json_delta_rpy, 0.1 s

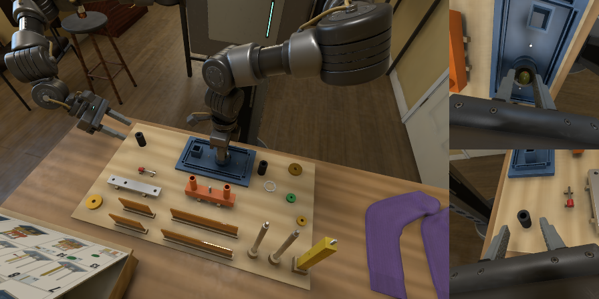R 429 -303 885, -19 72 -67, 97 26 1, 53. L 417 23 873, 1 0 -100, -100 0 -1, 32. Base. Camera 829 128 1442, -59 -14 -80, -26 96 2

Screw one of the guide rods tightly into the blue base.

{"left": {"position": {"x": 0.4, "y": -0.3, "z": 14.6}}}
